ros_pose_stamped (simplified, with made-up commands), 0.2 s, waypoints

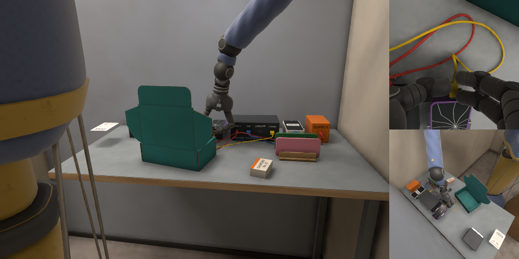R 475 -669 45, 18 8 -98, 49 86 16, 4, tips 0 -15 158, 15 10 161, -15 13 161. Base. Camera -478 -249 400, 90 -31 -31, -34 -94 -5
pose: {position: {x: 0.4749, y: -0.6686, z: 0.0451}, orientation: {x: 0.260, y: 0.961, z: 0.064, w: 0.076}}
gripper: {position: 0.0040}
thumb: {thumb_x: 0.0000, thumb_y: -0.0148, thumb_z: 0.1584}
index: {index_x: 0.0152, index_y: 0.0101, index_z: 0.1606}
middle: {middle_x: -0.0152, middle_y: 0.0134, middle_z: 0.1605}
base: {forward: 0.0000, left: 0.0000, turn_left: 0.000}

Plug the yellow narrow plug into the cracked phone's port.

pose: {position: {x: 0.4775, y: -0.6703, z: 0.0437}, orientation: {x: 0.260, y: 0.961, z: 0.064, w: 0.074}}
gripper: {position: 0.0000}
thumb: {thumb_x: 0.0000, thumb_y: 0.0001, thumb_z: 0.1487}
index: {index_x: 0.0152, index_y: -0.0016, index_z: 0.1528}
middle: {middle_x: -0.0152, middle_y: -0.0005, middle_z: 0.1530}
base: {forward: 0.0000, left: -0.0001, turn_left: 0.000}
